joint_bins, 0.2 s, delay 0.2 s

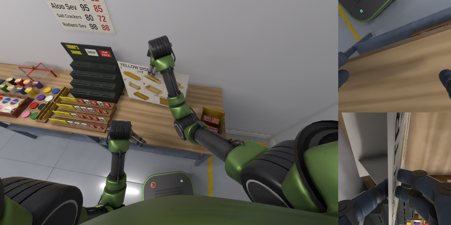R joints -22 40 100 -13 -91 -142, 678 21 292, 20 30 -93, -96 27 -12, 0, tips 0 -7 144, 12 10 146, -12 5 147. L joints -15 -13 140 -22 -102 -125, 374 153 89, 1 -24 -97, 70 69 -16, 111, tips 0 64 146, 12 -64 147, -12 -64 147. Torso joints 598. Base. Camera 102 -8 769, 52 -6 -85, -12 -99 0

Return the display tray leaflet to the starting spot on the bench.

124 119 146 128 119 126 0 128 128 128 128 128 128 128 128 128 128 128 128 128 128 128 224 128 128 128 128 128 128 128 128 128 128 128 128 128
